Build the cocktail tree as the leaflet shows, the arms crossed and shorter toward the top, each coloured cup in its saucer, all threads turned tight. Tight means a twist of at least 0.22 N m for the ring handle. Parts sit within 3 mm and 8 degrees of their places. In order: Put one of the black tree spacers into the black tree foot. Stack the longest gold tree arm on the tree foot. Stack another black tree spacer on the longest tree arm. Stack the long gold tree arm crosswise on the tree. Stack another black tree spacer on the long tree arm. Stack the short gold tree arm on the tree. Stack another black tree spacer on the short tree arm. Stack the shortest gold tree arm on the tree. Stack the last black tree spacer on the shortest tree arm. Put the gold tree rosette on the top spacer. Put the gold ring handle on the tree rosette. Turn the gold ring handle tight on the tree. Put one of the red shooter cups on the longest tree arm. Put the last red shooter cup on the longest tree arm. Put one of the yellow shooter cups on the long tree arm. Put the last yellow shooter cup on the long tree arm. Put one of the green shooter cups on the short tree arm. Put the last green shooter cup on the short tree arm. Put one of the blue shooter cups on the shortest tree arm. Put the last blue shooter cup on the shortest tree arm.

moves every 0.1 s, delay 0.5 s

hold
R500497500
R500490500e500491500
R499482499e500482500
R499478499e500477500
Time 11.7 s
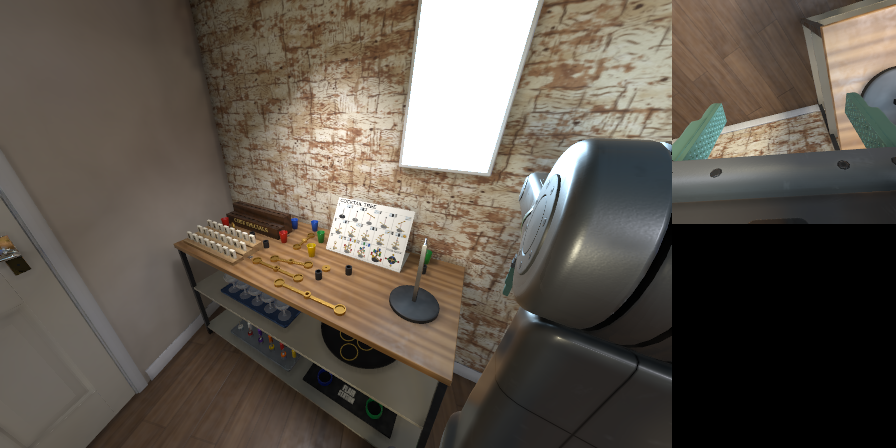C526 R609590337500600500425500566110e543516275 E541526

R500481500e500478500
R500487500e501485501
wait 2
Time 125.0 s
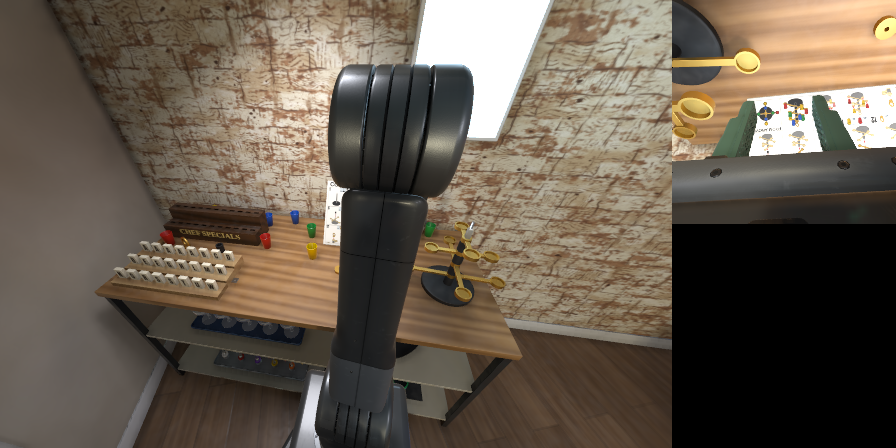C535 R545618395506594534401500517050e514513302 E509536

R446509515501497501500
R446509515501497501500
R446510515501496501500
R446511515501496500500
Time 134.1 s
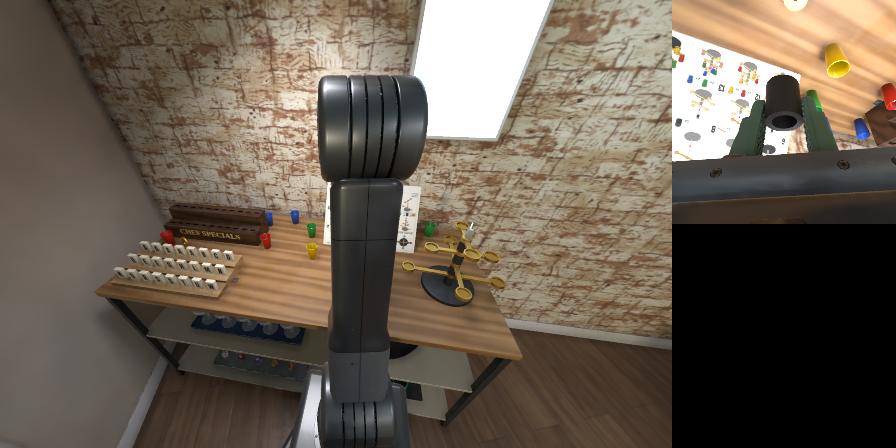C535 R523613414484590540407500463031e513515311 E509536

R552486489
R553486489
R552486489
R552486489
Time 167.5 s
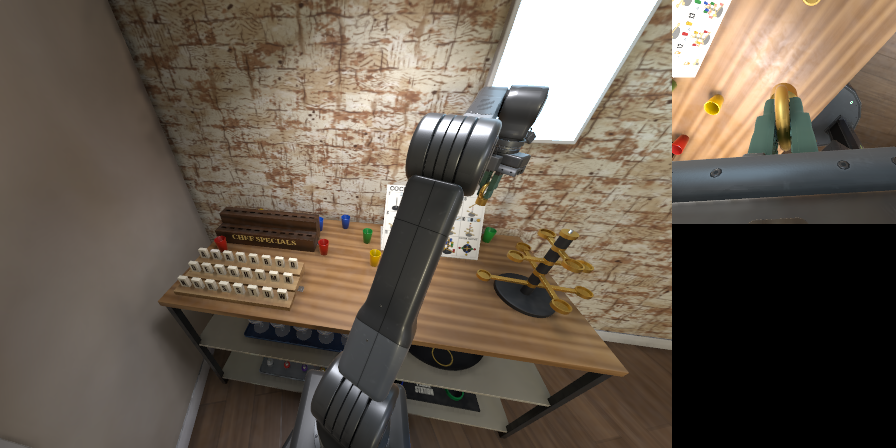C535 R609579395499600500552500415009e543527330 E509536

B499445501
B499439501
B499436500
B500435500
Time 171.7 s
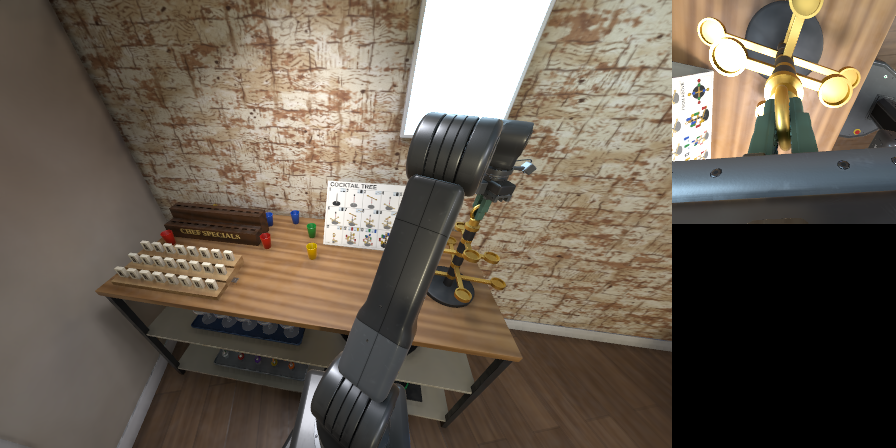C535 R610596394500600500486500401009e543527330 E509536

R499500498500554500500
R499500498500554500500
R499500497500554500500
R499500497500554500500
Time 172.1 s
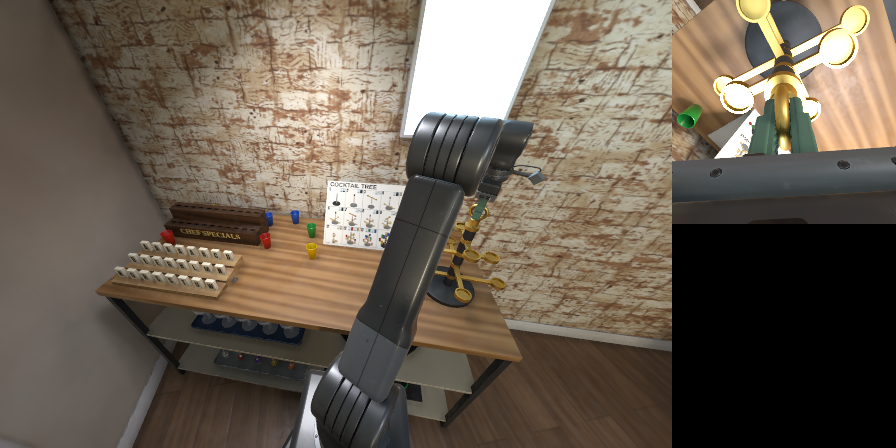C535 R610596394500600501426500433009e543527330 E509536

R498500497500554500500
R498500497500554500500
R498500497500554500500
R498500497499554500500
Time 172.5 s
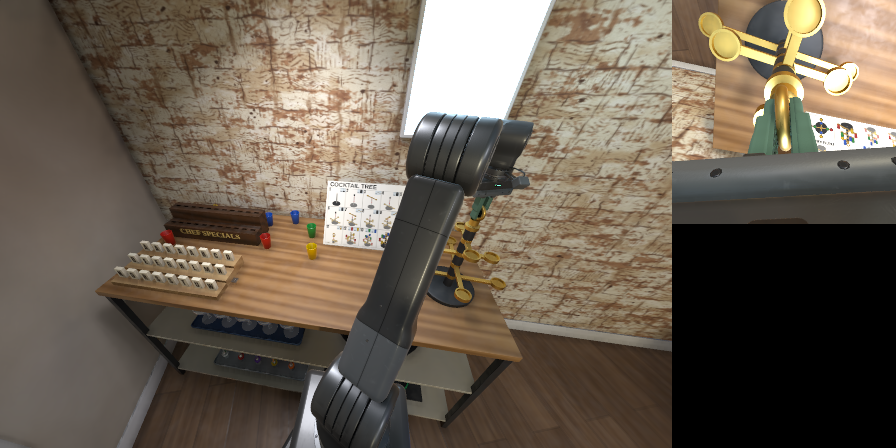C535 R610596394500600501400500505009e543527330 E509536

R498500498499554500500
R498500498499554500500
R498500498499554500500
R497500498499554500500
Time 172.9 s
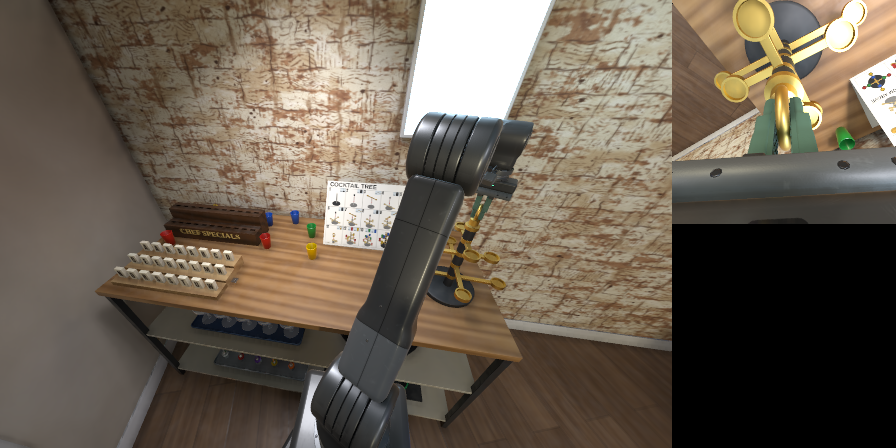C535 R610596394501600500433500574009e543527329 E509536

R497500498499554500500
R497500498500554500500
R498500499500554500500
R498500499499554501500
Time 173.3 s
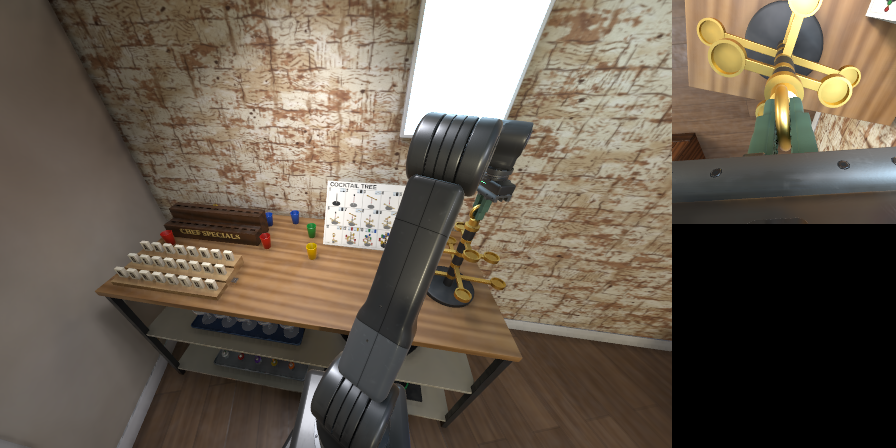C535 R610596394501600500505500600009e543527330 E509536

R498500499500554501500
R498500499500554500500
R498500499500553500500
R498500499500549501500
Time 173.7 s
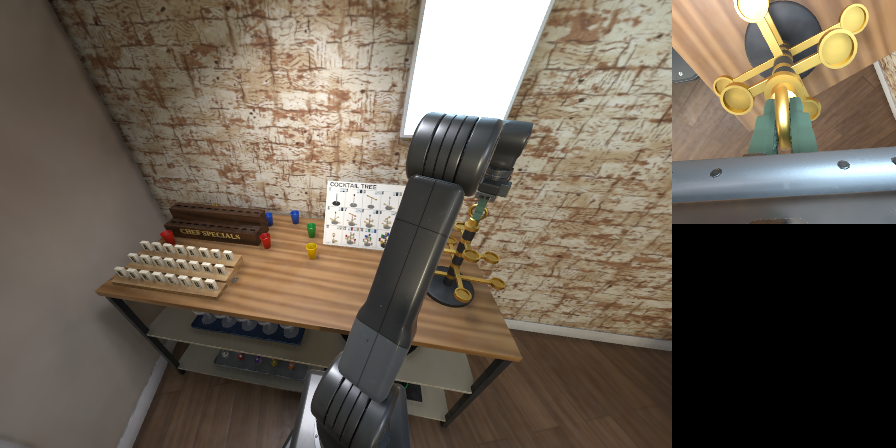C535 R610596393500600500575500566009e543527330 E509536

R498500499500532501500
hold
hold
hold
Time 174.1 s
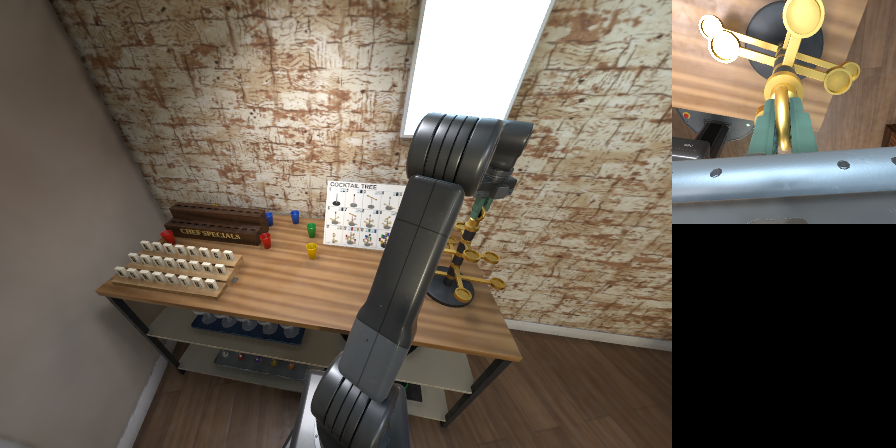C535 R610596393500600500599500483009e543527330 E509536

R499498499500500501540
R499498500500500501540
R499497500500500500540
R499497500500496500540
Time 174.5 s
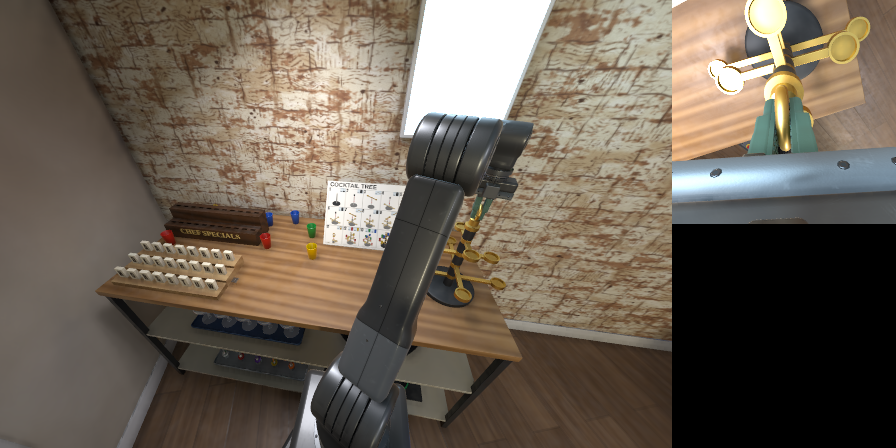C535 R610596393500600500590500456009e543527330 E509536

R499497499500477501540
R499499499500458501531
R499499499500449500500
R499499499500447500500
R499499499500447500500
R499499499500447500500
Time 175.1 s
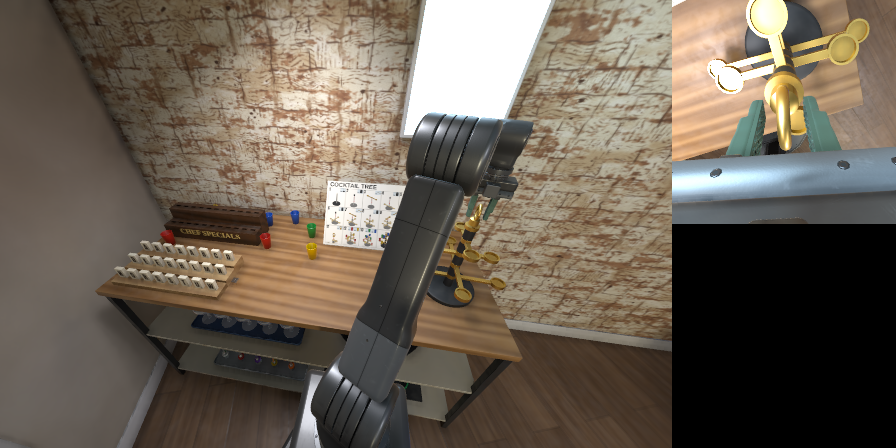C535 R610596394500600500595500469049e543527330 E509536

R498499499500447500500
R498499498500446500500
R499499498500446500500
R499499499500447500500
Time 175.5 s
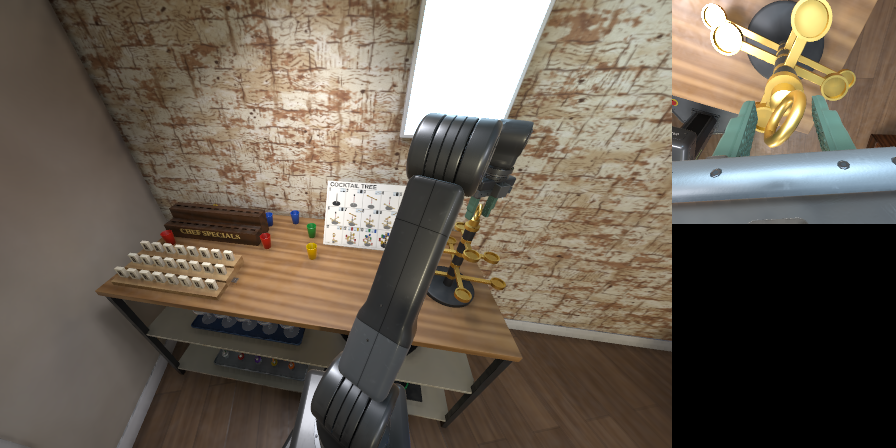C535 R610596394500600499585501552050e544527330 E509536

R499499500500447500500
R499499499500447501500
R499499499500447501500
R499499499500447500500
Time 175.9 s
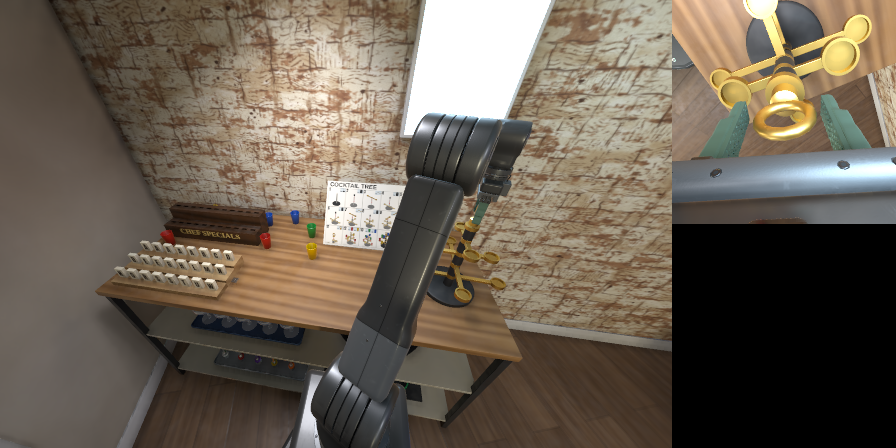C535 R610596393501600499532501595065e543527330 E509536

R499499499501447500500
R498499499501447500500
R499499499500447500500
R499499499500447500500
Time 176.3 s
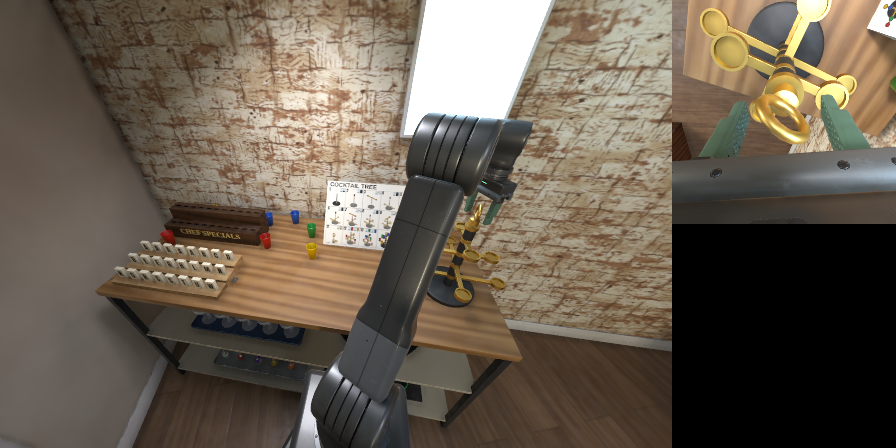C535 R610596394500600499455501589065e543527330 E509536

R499499499500447500500
R498499499500447500500
R498499499500447500500
R499499499501446500500
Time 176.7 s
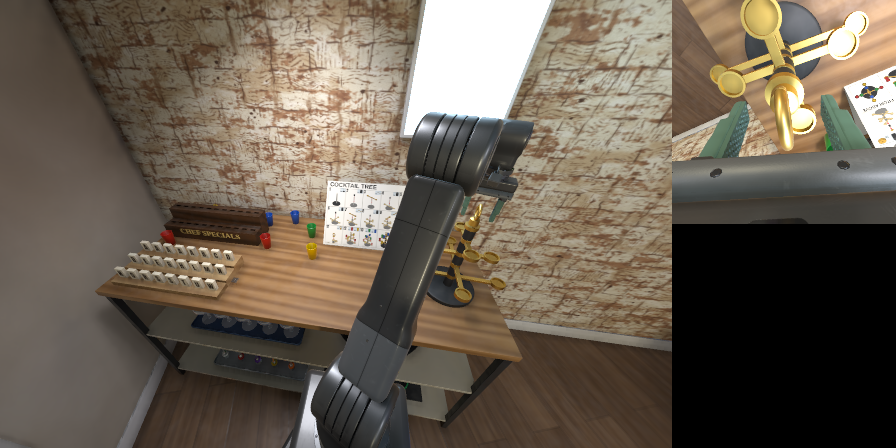C535 R610596394500600500405500531065e543527330 E509536

R499499499501446500500
R499499499500447500500
R499499499500447499500
R499499499501447500500
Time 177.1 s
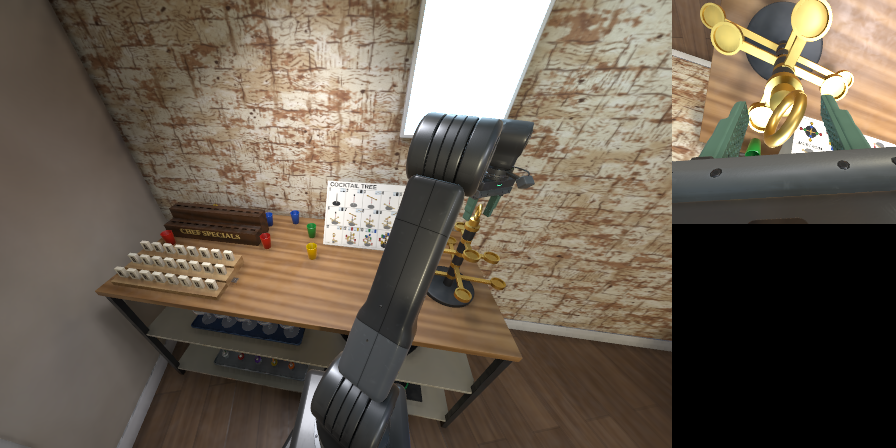C535 R610596394500600500411500455065e543527330 E509536

R498498498501447500500
R499499498500447500460
R499499499500447500460
R499499499500450500460
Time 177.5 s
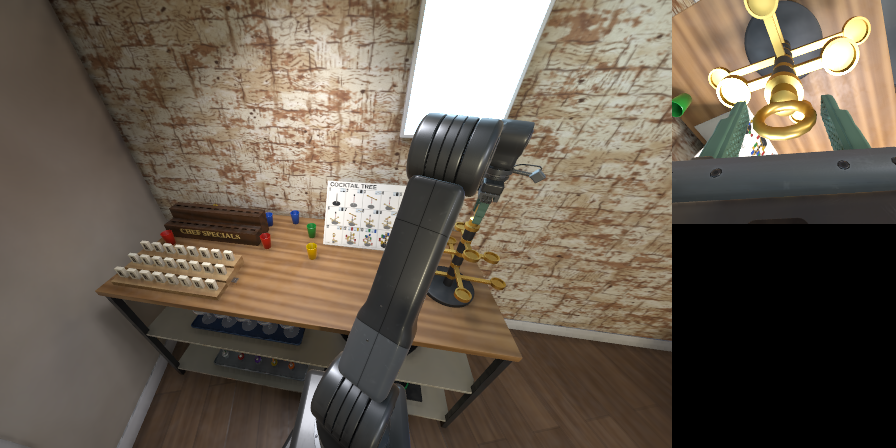C535 R610596394500600500470500405065e543527330 E509536

R499499499500469500460
R498499499500489500466
hold
R499499499501504500500
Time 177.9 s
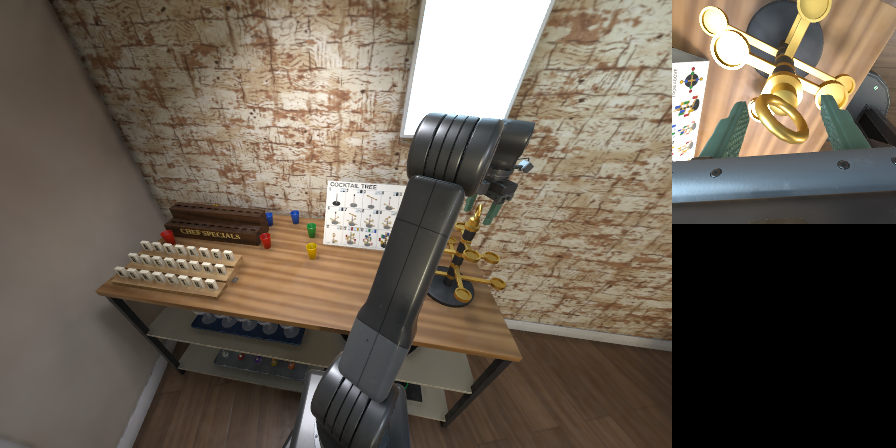C535 R610596394499600500546500411055e544527330 E509536

R499499499501522499500
R499499499500541499500
R499499499500551500500
R499499499500553500500
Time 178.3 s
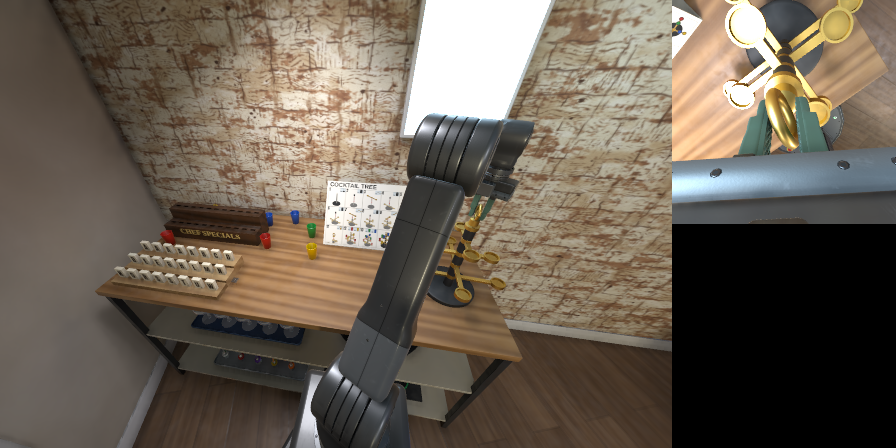C535 R610596394499600499569500428009e544527330 E509536

R499499499500554500500
R499499499500554500500
R499499499500553500500
R499499499500553500500
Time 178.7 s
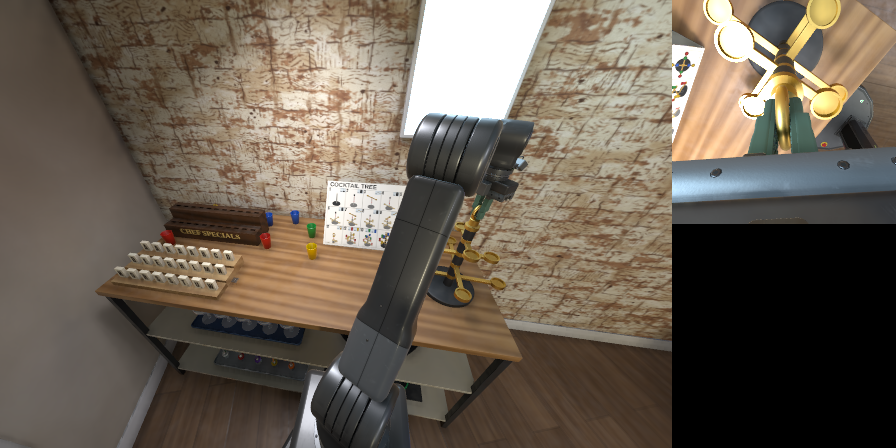C535 R610596394499600500515500401009e544527330 E509536

R499499499500553500500
R499499499500553500500
R499499499500553500500
R499499499500553500500
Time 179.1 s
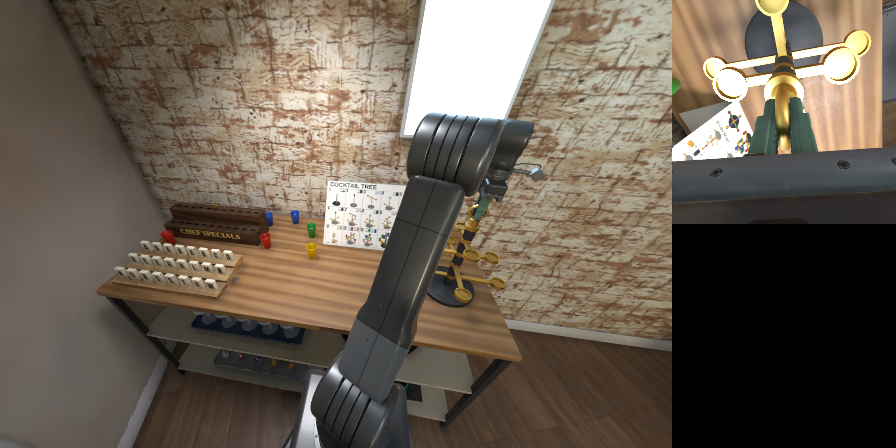C535 R610596394500600501449500414009e543527330 E509536

R499499499500554500500
R499498499499554500500
R499498499499553500500
R499498499499553500500
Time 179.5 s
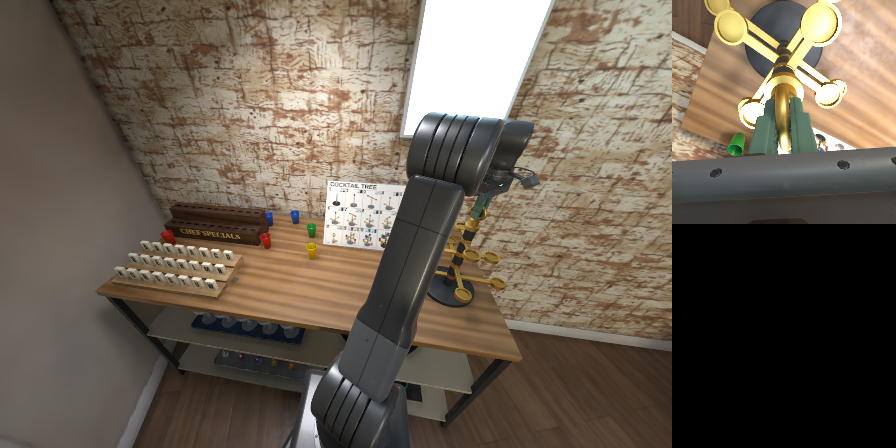C535 R610596394500600501401500485009e543527330 E509536

R499498499500553500500
R499498499500553500500
R499498499499553500500
R499498499499553500500
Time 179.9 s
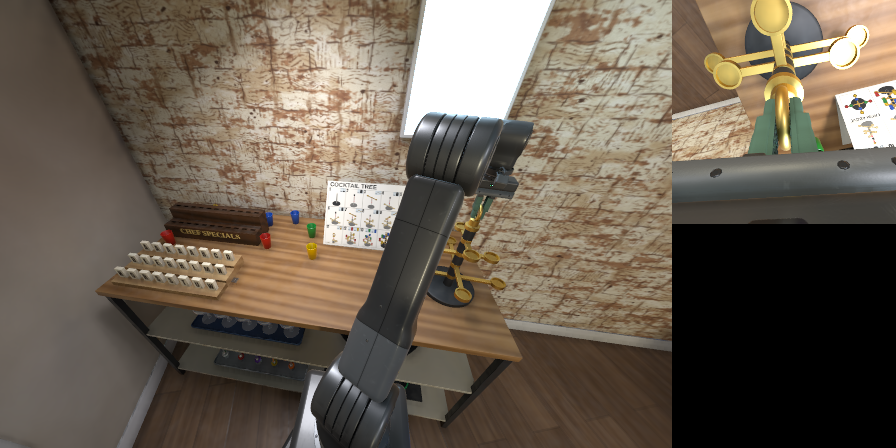C535 R610596394500600500415500552009e543527330 E509536

R499498499500554500500
R499498499500554500500
R499498499500553500500
R499498499500553500500
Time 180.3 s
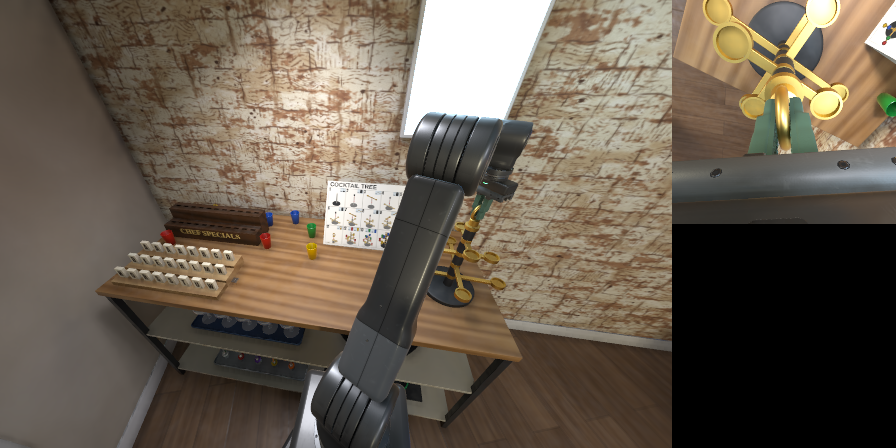C535 R610596394500600500486500599009e543527330 E509536

R499498499500553500500
R499498499500553500500
R499498499500553500500
R499498499500554500500
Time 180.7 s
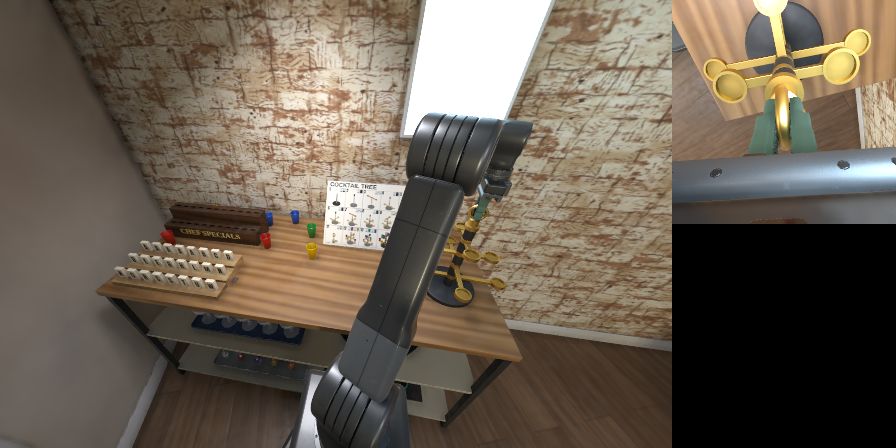C535 R610596394500600500553500585009e543527330 E509536

R499498499500554500500
R499498499500550500500
R499498499500531500500
R499498499500511501500
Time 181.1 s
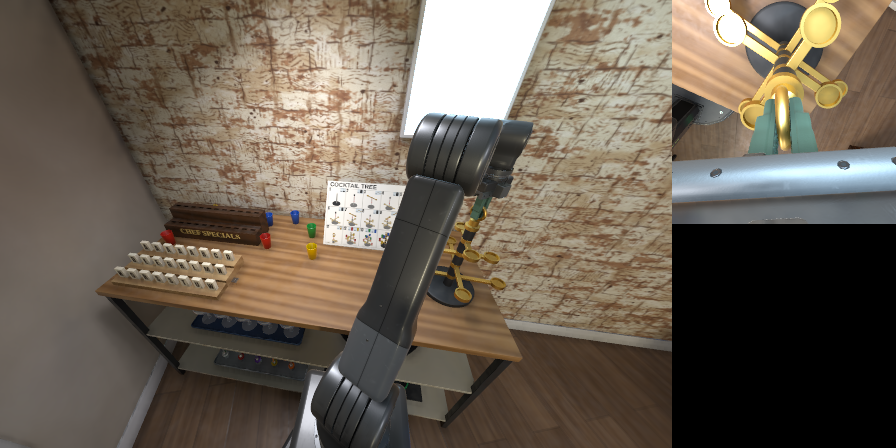C535 R610596394500600500597500523009e543527330 E509536

hold
hold
R499498499500500500540
R499498499500500500540
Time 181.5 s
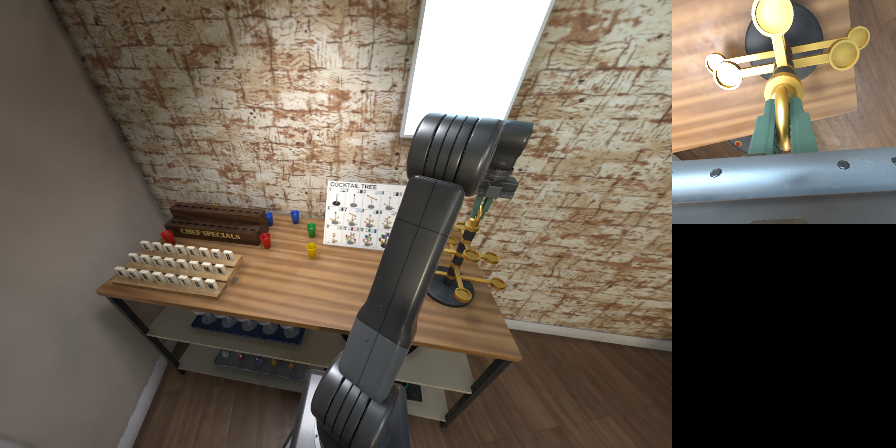C535 R610596394500600500591500458009e543527330 E509536

R499498499500500501540
R499498499500500501540
R499498499500500500540
R498499498500500500539
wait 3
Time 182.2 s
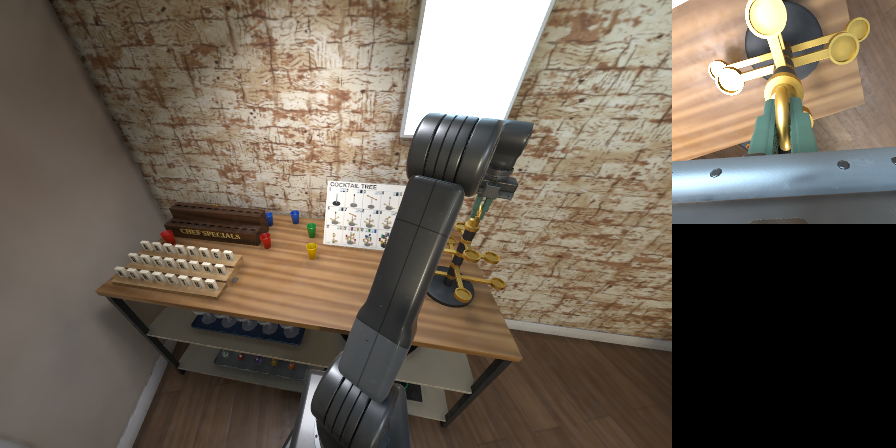C535 R610596394500600500590500456014e544527330 E509536

hold
hold
hold
R499499499500496500500
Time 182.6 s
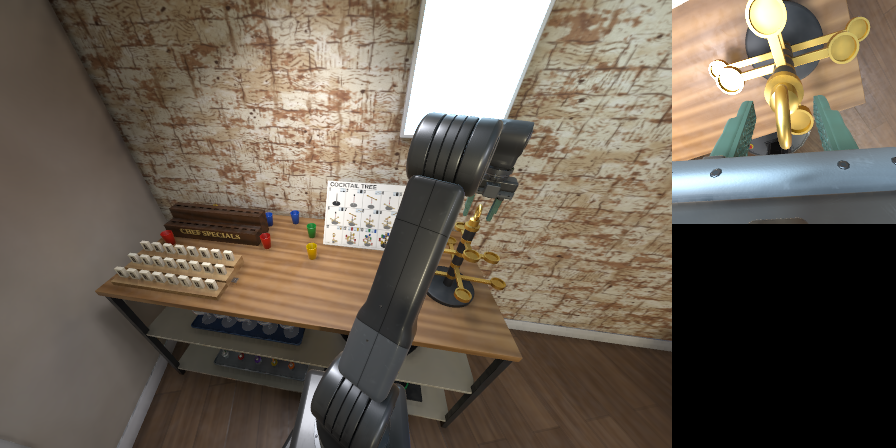C535 R610596394500600500590500456064e543527330 E509536

R499499499500478500500
R499499499500458500500
R499499499500449500500
R499499499500447500500
R499499499500447500500
R498499499500447500500
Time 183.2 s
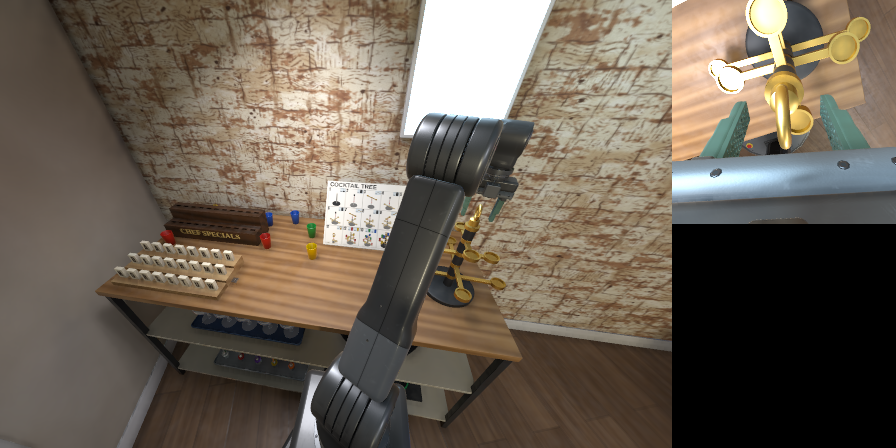C535 R610596394499600500593501462064e544527330 E509536

R498499499500447500500
R499498499501447500500
R499498499500447500500
R499499498500447500500
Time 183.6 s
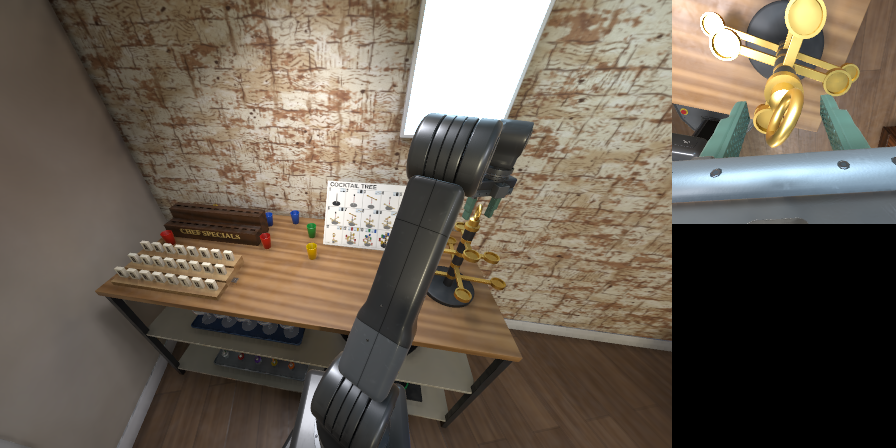C535 R610596394500600499594501535064e544527330 E509536

R499500499500446500500
R499499499500447500500
R499499499500447500500
R499499499500447500500
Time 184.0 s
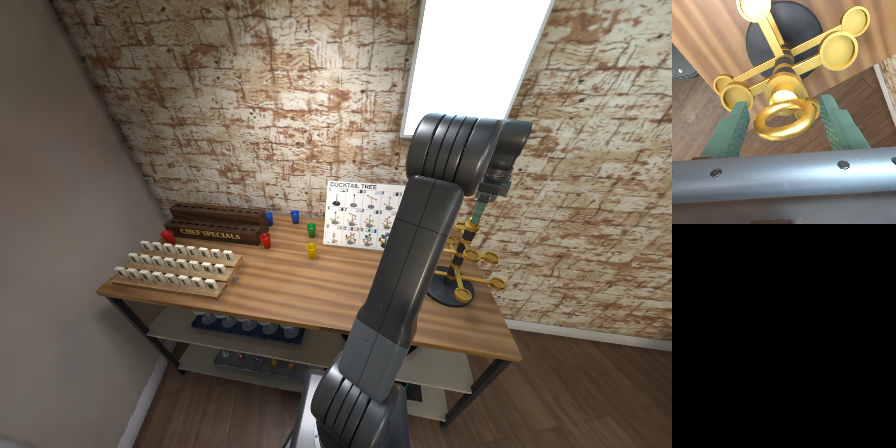C535 R610596394501600499532500595064e543527330 E509536

R499499499500447500500
R498499499500447500500
R498499499500447500500
R499499499500447500500
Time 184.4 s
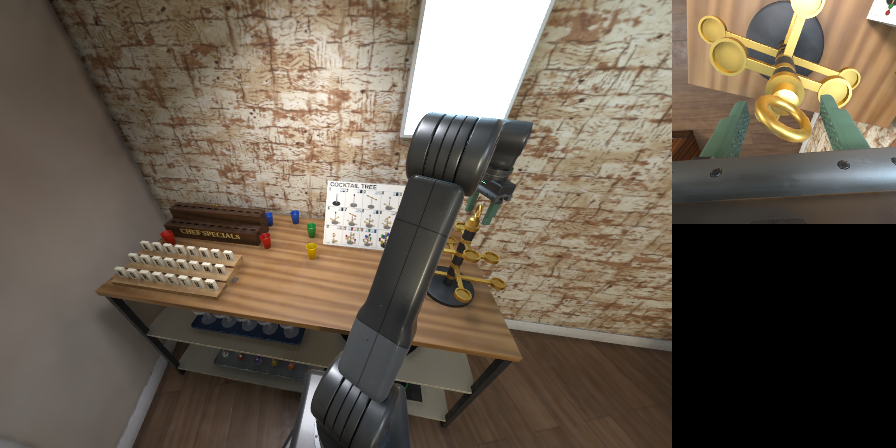C535 R610596394501600500464501593064e543527330 E509536

R499499499500447500500
R499499499500447500500
R499499499500447500500
R499499499500447500500
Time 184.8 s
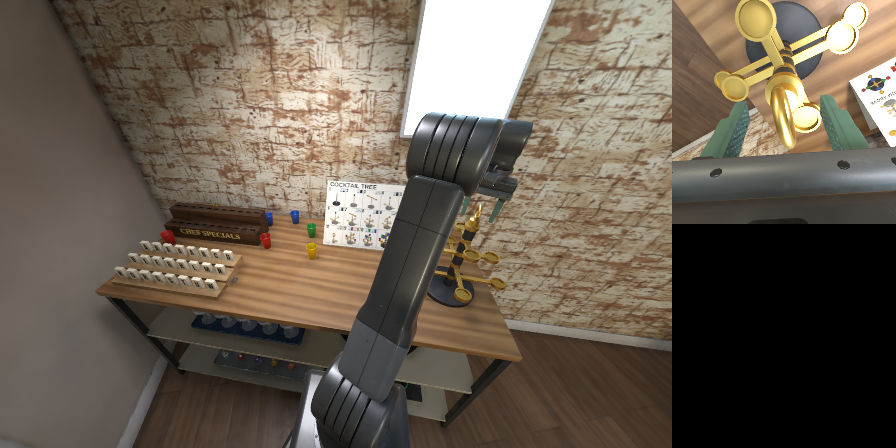C535 R610596394501600500409501541064e543527330 E509536

R498499499501447500500
R498498499501446500500
R499498498500446500500
R499499499500447500500
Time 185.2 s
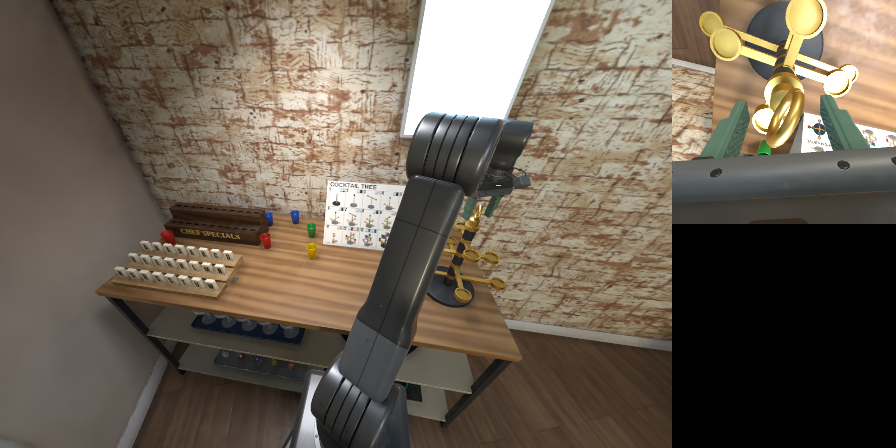C535 R610596394500600500407500464064e543527330 E509536

R499500499500447500500
R499499499500447500460
R499499499500447500460
R498499499501451500460
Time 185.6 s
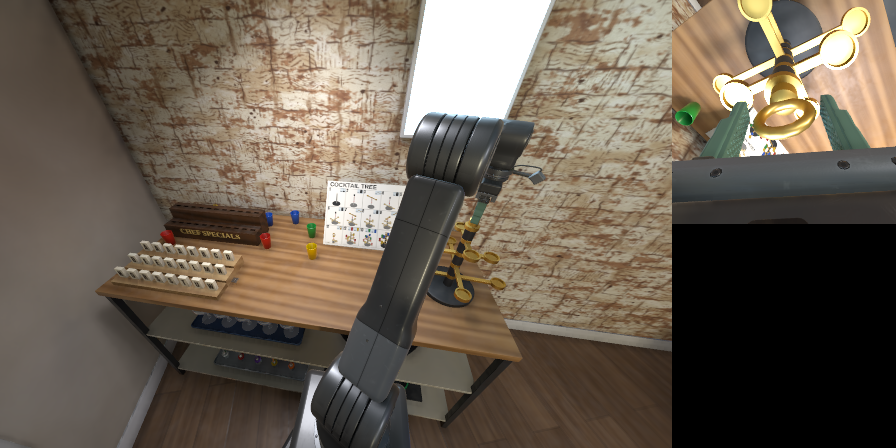C535 R610596394500600501461501408064e543527330 E509536

R498499499501469500500
R499498498500488500500
R499499499500498500460
R499499499500504500473
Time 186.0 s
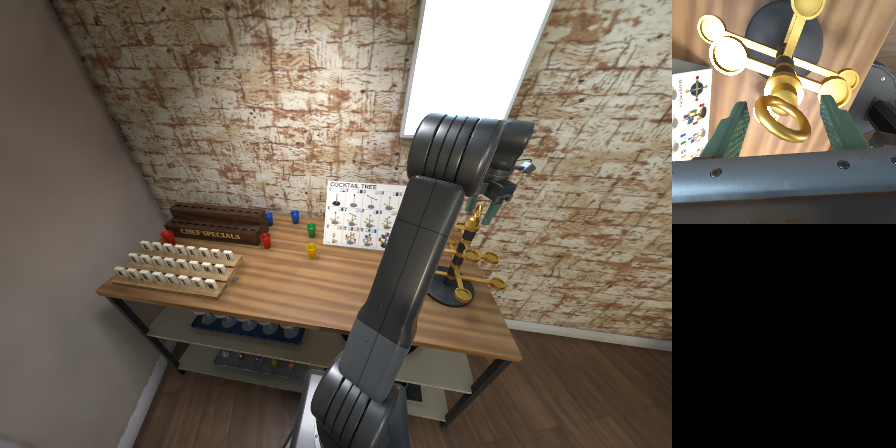C535 R610596394499600500537500407064e544527330 E509536

R499499499500522500500
R499499499500542499500
R499499499500552499500
R499499499500553500500
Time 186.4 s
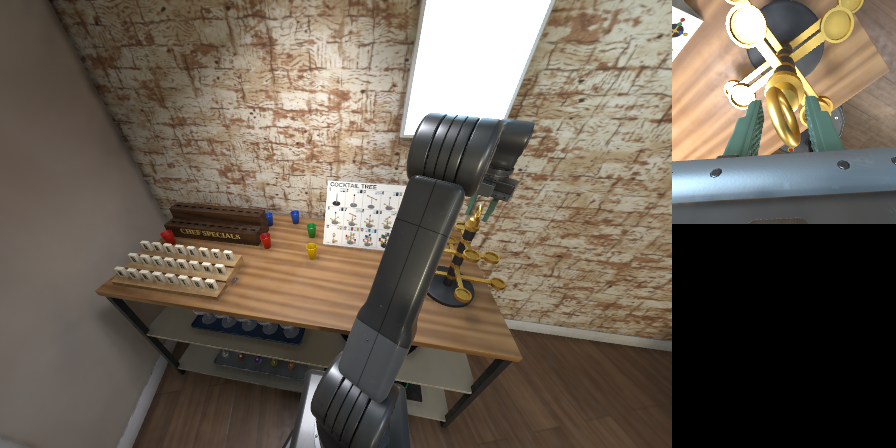C535 R610596394499600500569501428009e544527330 E509536

R499499499500553500500
R499499499500553500500
R499499499500553500500
R499499499500553500500
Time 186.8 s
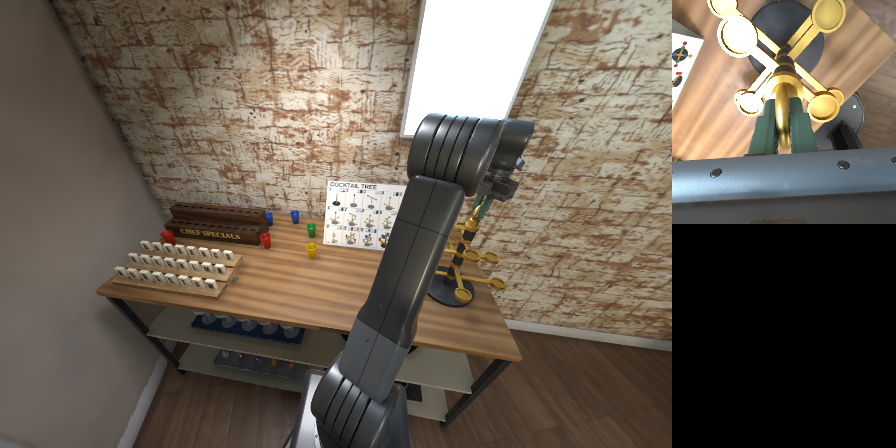C535 R610596394499600500534500406009e543527330 E509536

R499499499500554500500
R499499499500554500500
R499499499500553500500
R499499499500553500500
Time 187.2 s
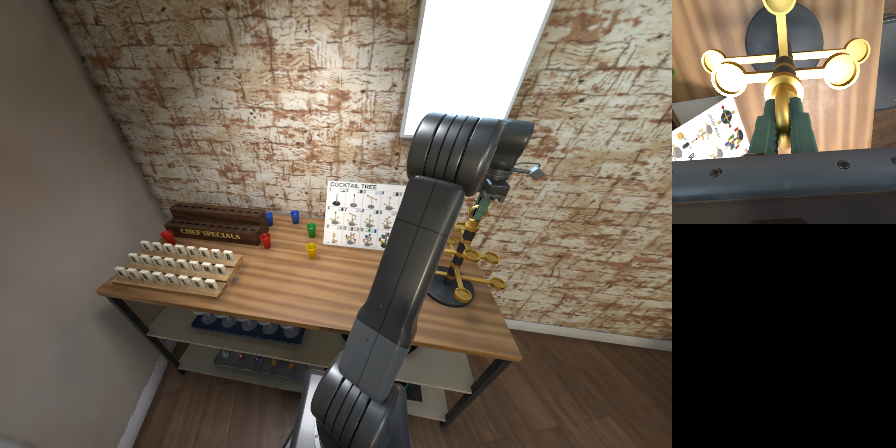C535 R610596394500600501449500414009e543527330 E509536

R499499499500553500500
R499499499500553500500
R499499499500553500500
R499499499499554500500
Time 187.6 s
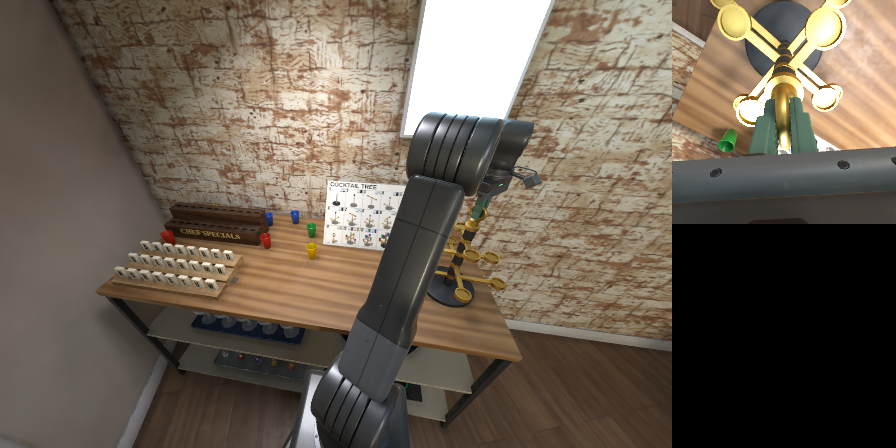C535 R610596394500600501403500476009e543527330 E509536

R499499499499554500500
R499499499500553500500
R499499499500553500500
R499499499500553500500
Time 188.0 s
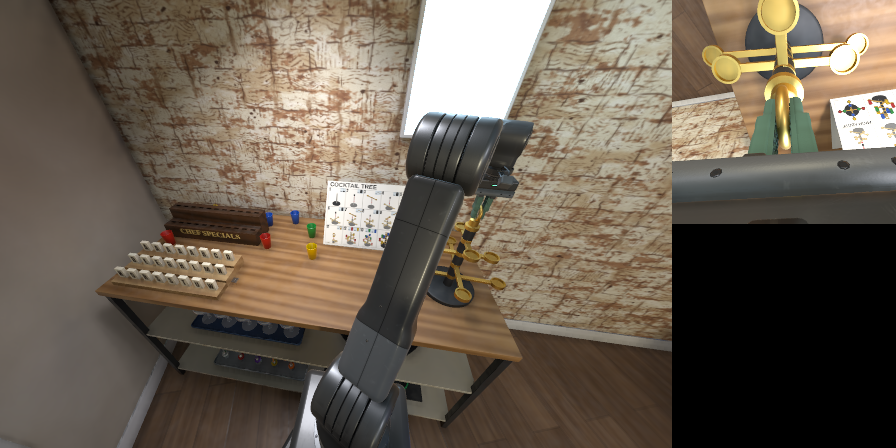C535 R610596394501600501410500543009e543526330 E509536

R499498499500553500500
R499498499500553500500
R499498499500553500500
R499498499500554500500
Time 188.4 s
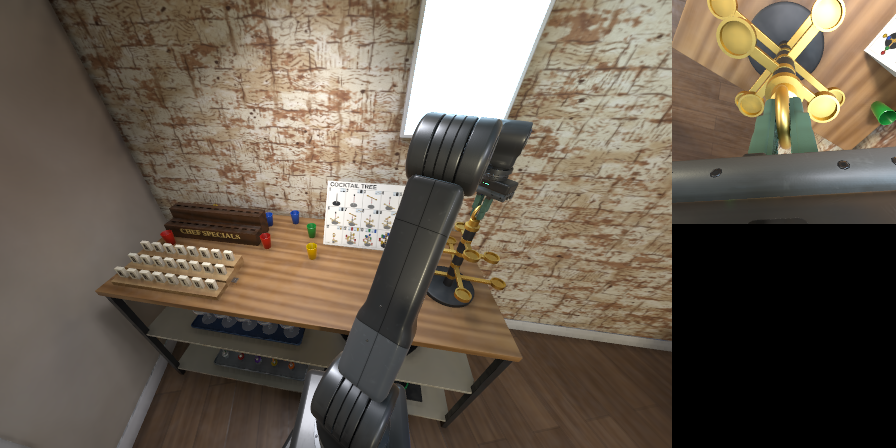C535 R610596394501600499467501595009e543527330 E509536

R499498499500554500500
R499498499500553500500
R499498499500553500500
R499498499500553500500
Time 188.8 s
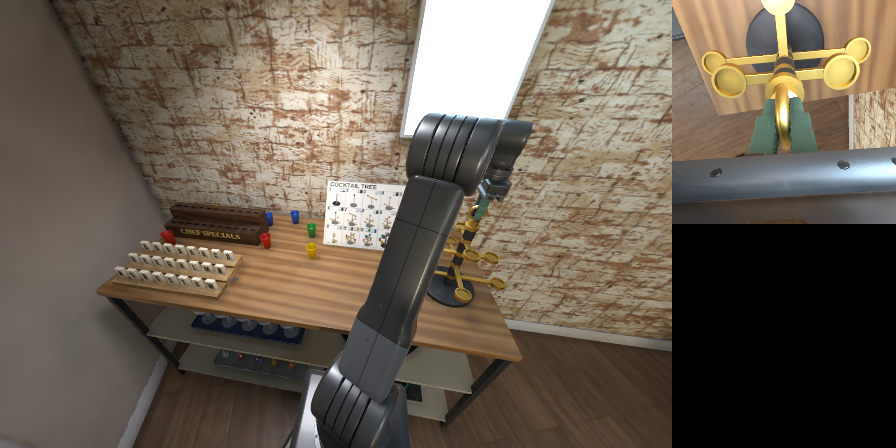C535 R610596394500600499544501590009e543527330 E509536

R499498498500553500500
R499498498499550500500
R499498498499532500500
hold
